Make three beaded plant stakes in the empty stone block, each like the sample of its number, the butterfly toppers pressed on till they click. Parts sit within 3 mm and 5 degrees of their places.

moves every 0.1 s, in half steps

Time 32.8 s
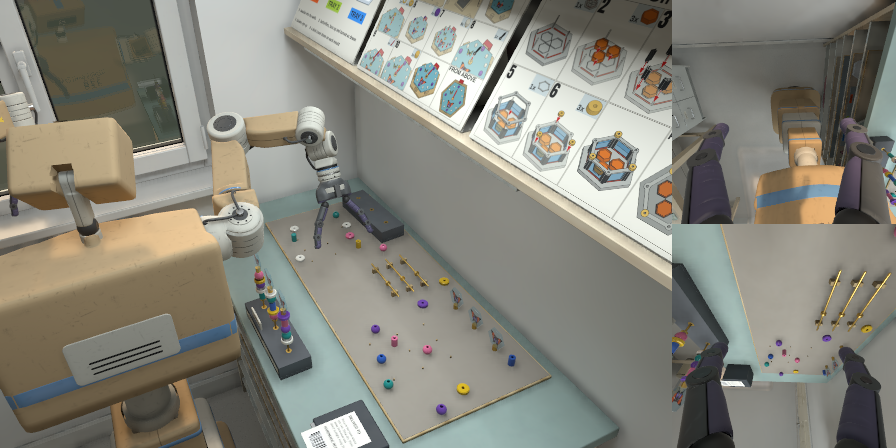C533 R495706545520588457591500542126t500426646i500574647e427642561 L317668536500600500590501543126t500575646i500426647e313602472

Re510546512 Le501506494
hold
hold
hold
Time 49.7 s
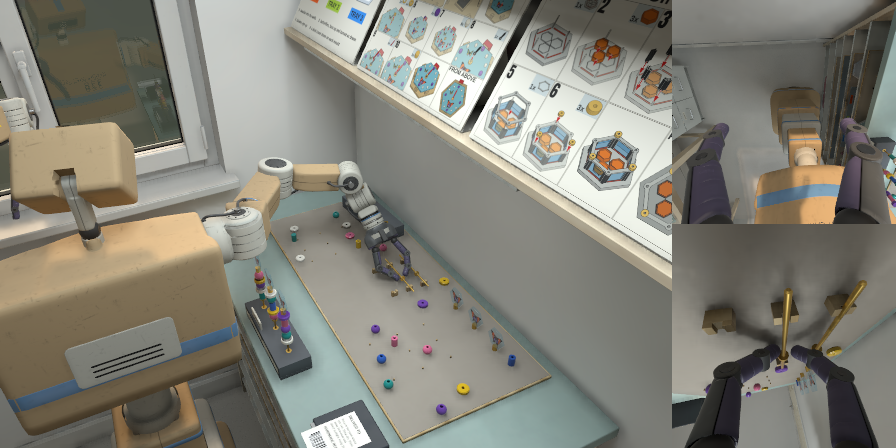C533 R531742549542577451589477541010t500488646i500515646e451672565 L317669536500600500590500543126t500575646i500426647e313603471

Rt500505500i500496500
Rt500505500i500496500
Rt500499500i500496501
R500494498i500496500
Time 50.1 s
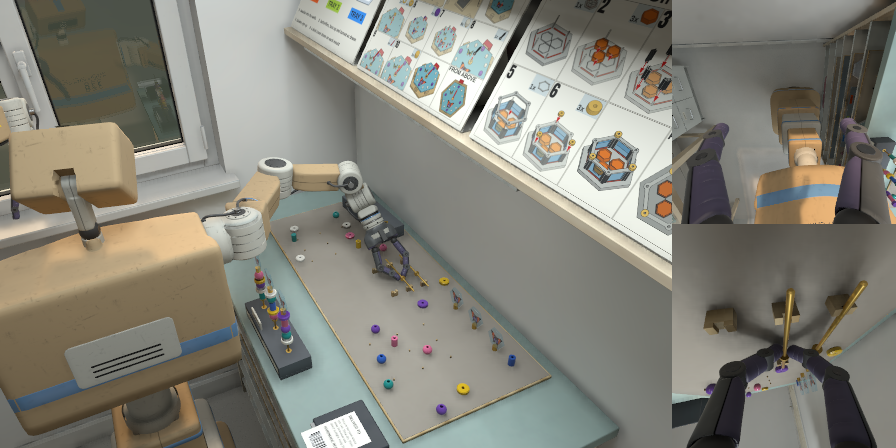C533 R531742549542577451589477541003t500491647i500511646e451672565 L316669536500600500590500543126t500575646i500426647e313603471

R500478498t500499499i500495500
R498460502502502502500i500494500
R493454517509502508500t500505498i500496498
R488456534518502511500t500508497i500492496
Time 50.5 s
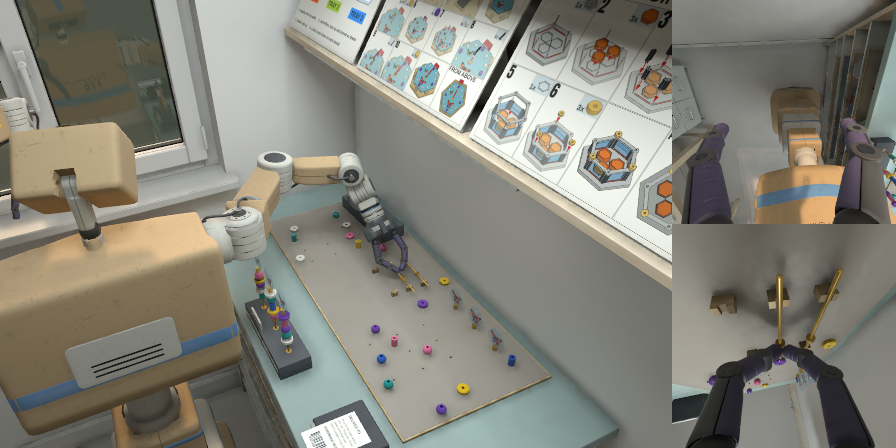C533 R531736552540579453589478539000t500491646i500506647e452667565 L317669536500600500590500543126t500575646i500426647e313603471

R486460546524504514500t500509497i500492495
R485466552528504515500t500507498
R484472556530504515500i500492497
R484470558530506517500
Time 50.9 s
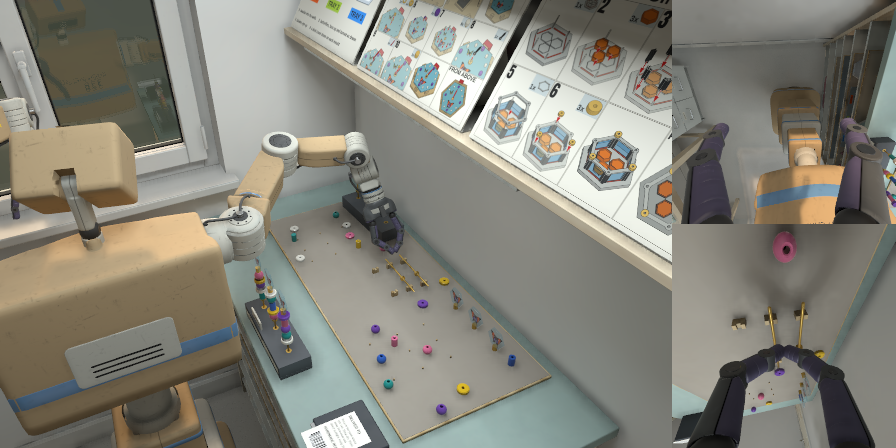C533 R527729564529591470593481532000t500494646i500506646e457653563 L317669536500600500590500543126t500575646i500426647e313603471

R484472556530506515500t500503499i500496498
R482472558534504516500t500502499i500497498
R482472558534506514500
R482472558532506514500
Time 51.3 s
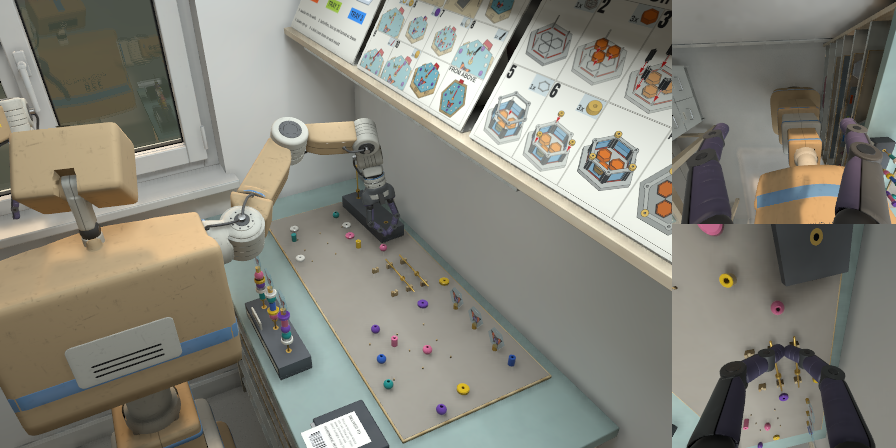C533 R524724578518598491596485524000t500493646i500507646e463643559 L317669536500600500590500543126t500575646i500426647e313603471

R482474556532506514500
R482474558534506512500i500496499e519468481
R482474556535508510500t500502499
R483474554533508510500
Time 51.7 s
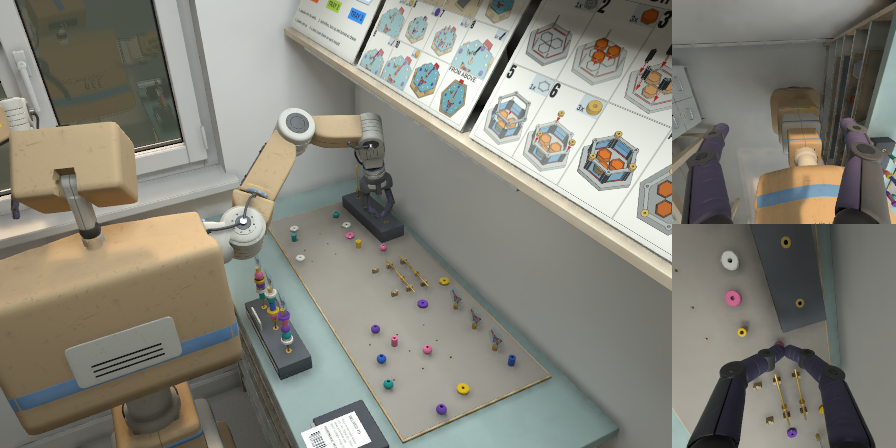C533 R520719592509598515598489516000t500493646i500507646e467636555 L317669536500600500590500543126t500575646i500426647e313602471

R482474556533506510500
R482474558535508510500
R482474558537510508500
R480474557535508506500
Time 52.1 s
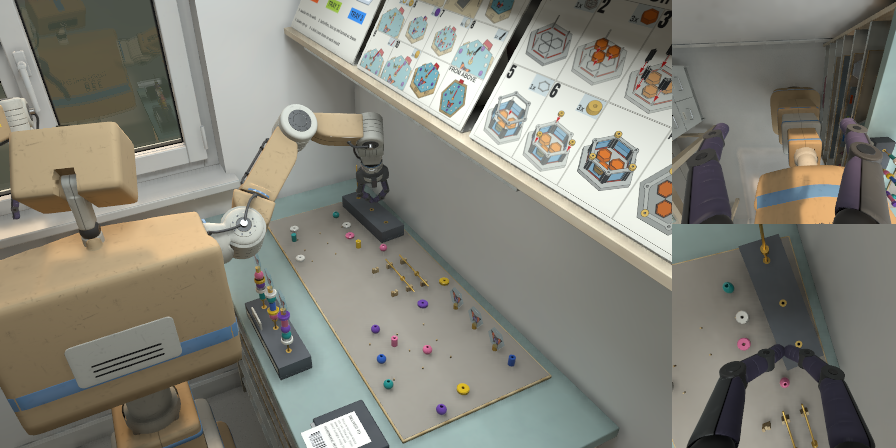C533 R516714606504592539599493507000t500493646i500507646e468633553 L317669536500600500590500543126t500575646i500426647e313602471

R481476554535508506500
R483478552534510506500
R484482546532508505500
R487488540530508503500
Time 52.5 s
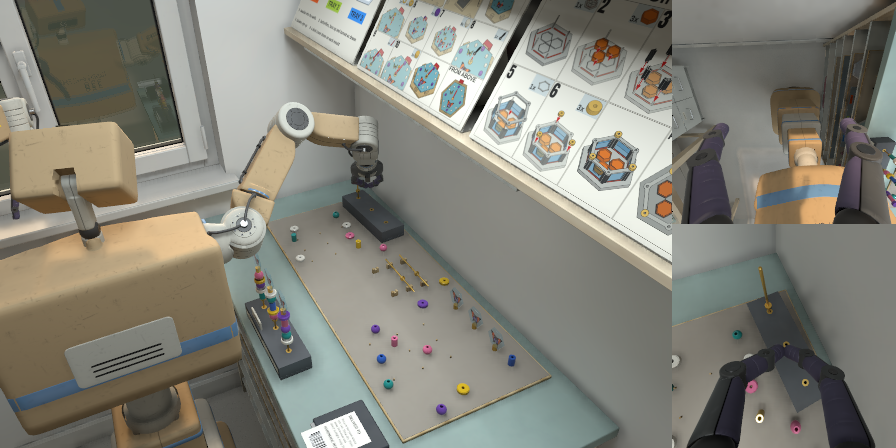C533 R512710619503580560600496499000t500493646i500507646e466632553 L317669536500600500590500543126t500575646i500426647e313602471

R493496527528508503500e502504500
R495504517526508502500
R501514506522506502500
R504518499518506501500
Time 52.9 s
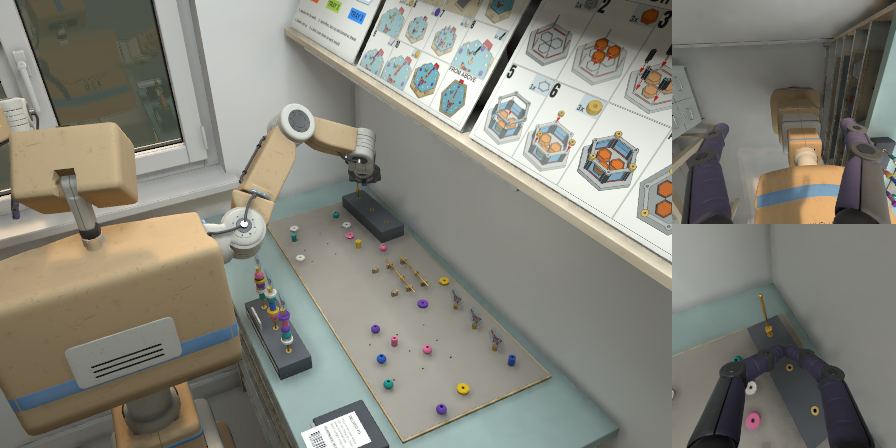C533 R512711624506567574600499493000t500493646i500507646e467633553 L317669536500600500590500543126t500575646i500426647e313603471

R505516495514504500500t500502499
R503508494510502502500
R501502496
hold
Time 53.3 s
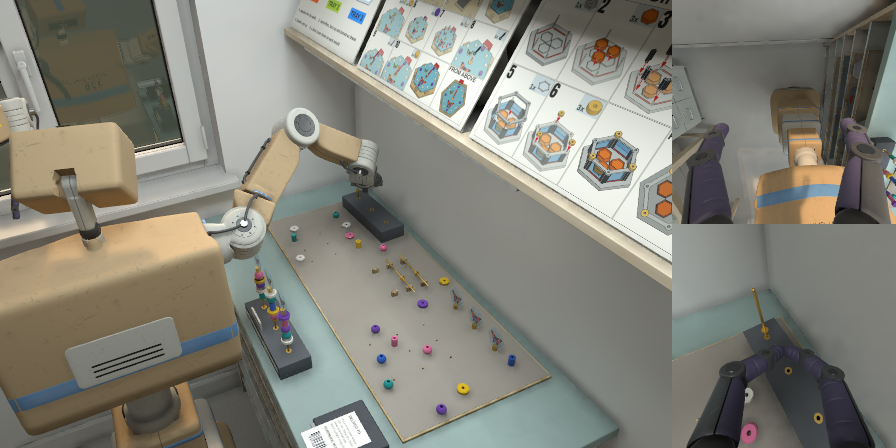C533 R513714624507562578600500491000t500493646i500507646e469635554 L317669536500600500590500543126t500575646i500426647e313603471

hold
hold
R499496496
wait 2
R500498486492498499500t500502499i500497498
R505500472484496497500t500497500i500502500
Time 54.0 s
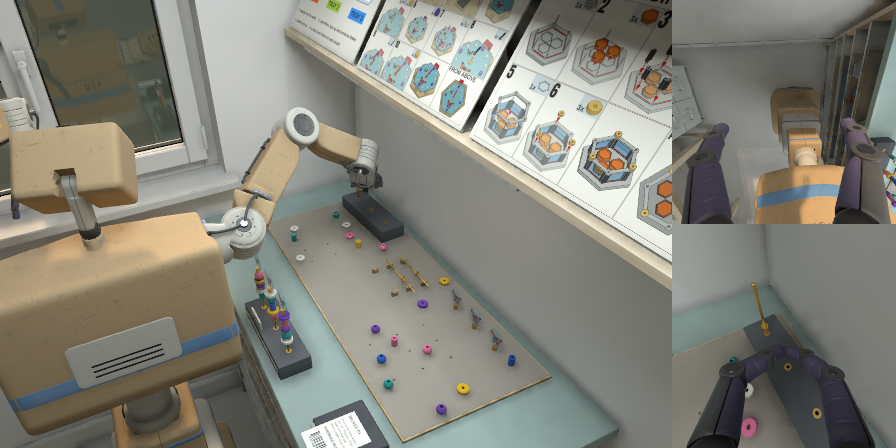C533 R513714622506565576600500492000t500493646i500507646e468635554 L317669536500600500590500543126t500575646i500426647e313603471

R509502459478492498500t500488500i500511500
R513506447470490497500t500483501i500517501
R517508438466490496500t500486500
R517506436465490494500e507496495
